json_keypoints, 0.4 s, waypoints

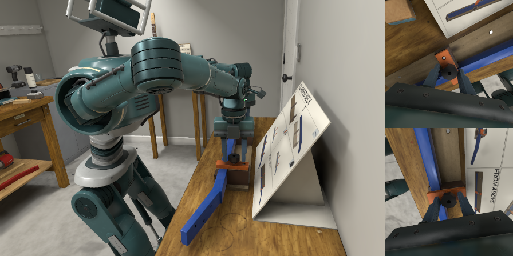R 421 -127 974, 0 -1 -100, 100 1 0, 42. L 441 158 972, -1 0 -100, -70 -72 0, 42. Base. Camera 445 -836 1338, -19 92 -35, 98 17 -7
{"right": {"points": [421.5, -126.4, 1094.4, 389.9, -127.5, 974.5, 452.2, -127.0, 974.2]}, "left": {"points": [442.1, 157.7, 1092.0, 419.4, 135.6, 972.1, 462.8, 180.4, 971.9]}, "base": [0.0, 0.0, 0.000]}

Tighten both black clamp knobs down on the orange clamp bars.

{"right": {"points": [422.1, -126.9, 1091.9, 395.4, -144.0, 972.0, 448.8, -111.8, 971.7]}, "left": {"points": [443.1, 159.9, 1089.7, 435.9, 127.8, 970.1, 449.6, 188.6, 969.3]}}
